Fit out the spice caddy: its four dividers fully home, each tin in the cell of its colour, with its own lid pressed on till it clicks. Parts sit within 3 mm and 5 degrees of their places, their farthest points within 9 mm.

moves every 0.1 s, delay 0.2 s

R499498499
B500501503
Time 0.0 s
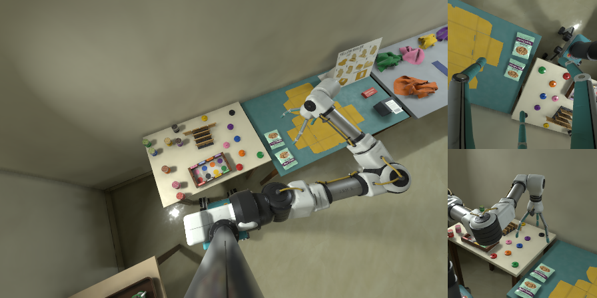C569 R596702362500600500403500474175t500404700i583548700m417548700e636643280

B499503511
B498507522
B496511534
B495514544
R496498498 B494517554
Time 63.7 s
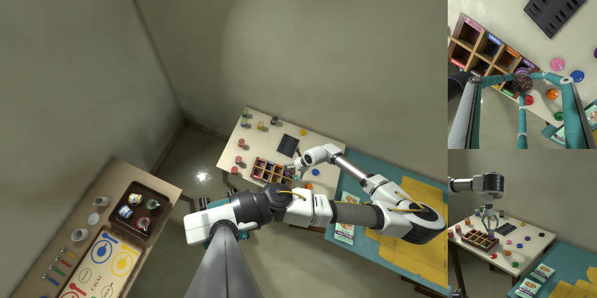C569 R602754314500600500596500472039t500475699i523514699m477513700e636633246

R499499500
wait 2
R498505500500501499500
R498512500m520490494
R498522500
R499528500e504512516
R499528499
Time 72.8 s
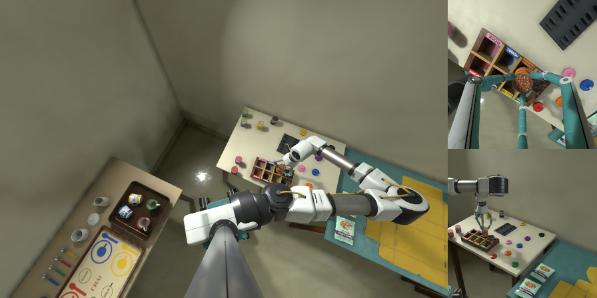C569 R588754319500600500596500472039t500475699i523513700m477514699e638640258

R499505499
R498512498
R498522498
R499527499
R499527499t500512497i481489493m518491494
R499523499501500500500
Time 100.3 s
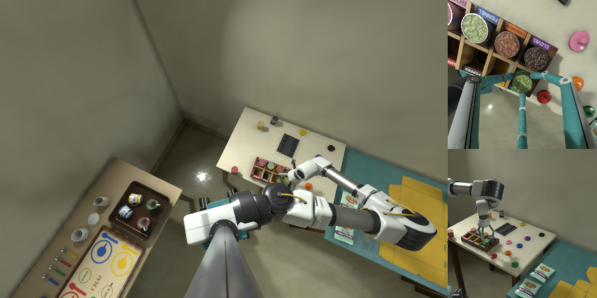C569 R596768300500600500590500456042t500473699i523513700m475515700e636640242

R499486499t500492500i509505500m493504500
R498480502m494503501
R494477516t500495501e500502501
R489478532
R484483550
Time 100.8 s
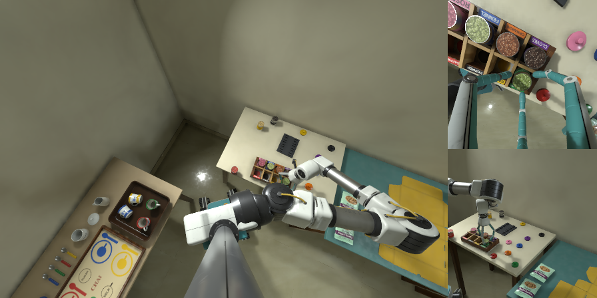C569 R596765300500600500590500456056t500466699i529517699m470517699e635639239

R481489561
R480495568e508523567
R478498569
R479499569
R478499568
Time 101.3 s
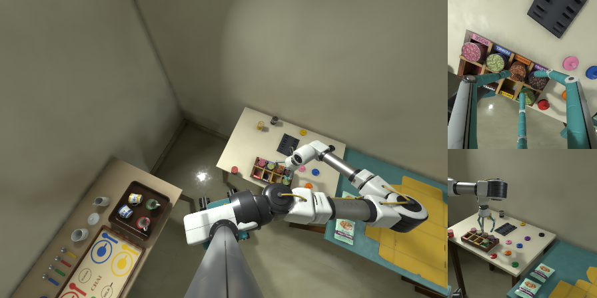C569 R591758319500600500590500456062t500463700i532519699m468518700e638644256

R478499569
R478499568
R479499568
R479499568
R479499568
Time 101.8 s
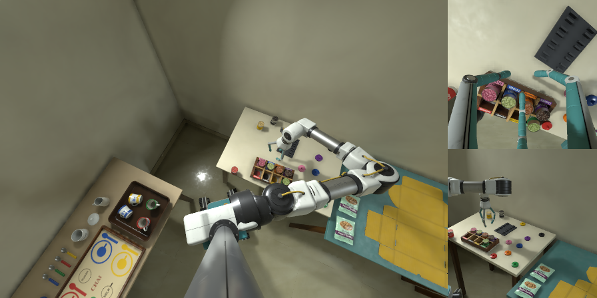C569 R582758348500600500590500456062t500463700i532519699m468518700e635652285

R479500568e472509557
R479500567
R479500567
R479500567
R480503565
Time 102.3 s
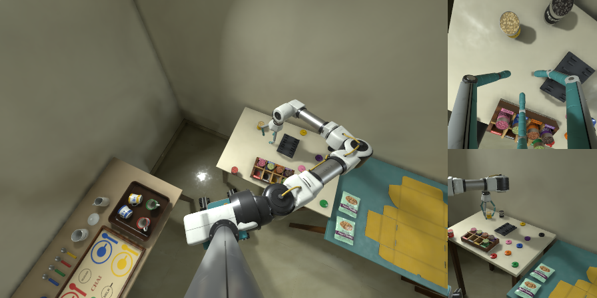C569 R574759377500600499590500456062t500463700i532519699m468518700e624657310

R483507555
R487510541
R492508523
hold
hold
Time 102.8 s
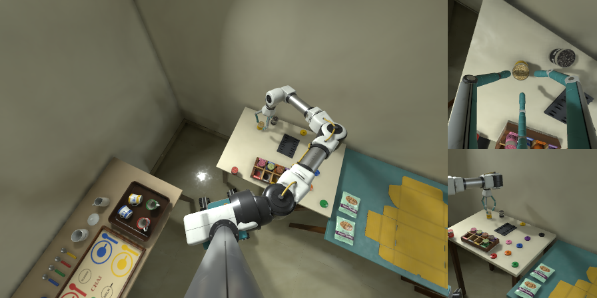C569 R567761401500600499590500456062t500463700i532519699m468518700e609661328

hold
hold
hold
hold
R500498497
hold
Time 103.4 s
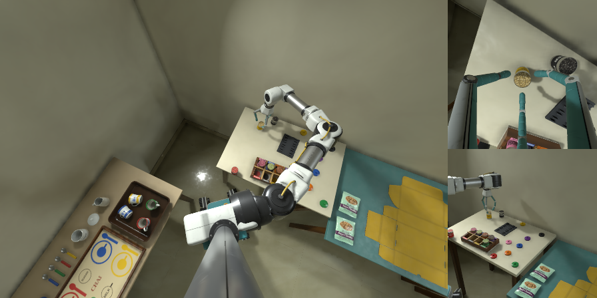C569 R566763405500600500590500456062t500463700i532519699m468518700e607662330

hold
hold
R500504497t500502500i499499500m502499500
R500511497t500505500i496497500m505498500
R500516496t500506500m505498500
R499516498t500506500i496497500m505497500
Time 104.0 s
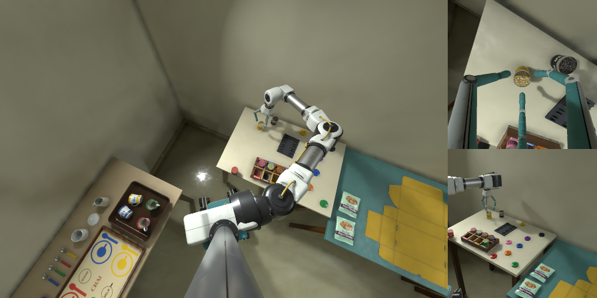C569 R566763405500600500590500456061t500464700i532519699m468518700e608662330

R498512498t500506500i496498500m505497500
R498508499t500506500i496498500m505497500
R499504499t500506500i496498500m505497500
Rt500501500i496498500m500499500
Rt500504498i495497498m506496498
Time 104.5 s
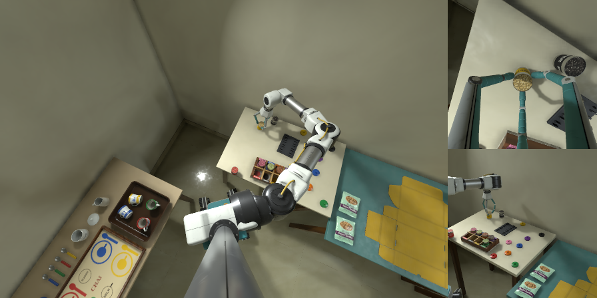C569 R566769404500600500590500456045t500473700i526515699m475514700e606665330

R500497497t500510497i489494497m513493496
R501489489t500511497i488493497m514492496
R503479478t500512497i486493496m515491495e517487486
R506473460500500500500t500512497i484491496m517490495
R509472444t500513497i483490495m519489494
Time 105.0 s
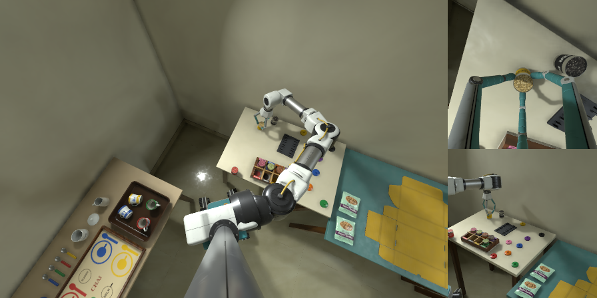C569 R566769403500600500590500456040t500476699i524514699m477514700e607665330

R510476434
R510478430i483491495
R510480430
R510481429
R511482429
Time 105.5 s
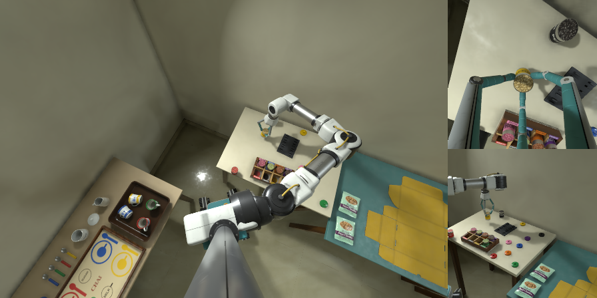C569 R570759382500600501590500456039t500476699i524514699m477514699e621658315

R511482429
R511482429
R510482429
R510483429e517489435
R510483430e512490431
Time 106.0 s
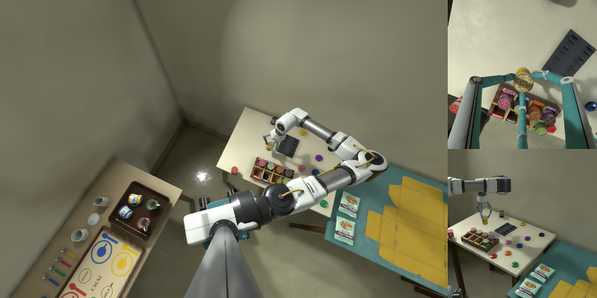C569 R574752353500600501590501456039t500476699i524514699m477514699e633653291

R510485430e508490427
R510488429e503489423
R510497429i482492495e498486423
R510507433e493485429
R507519449e493489452
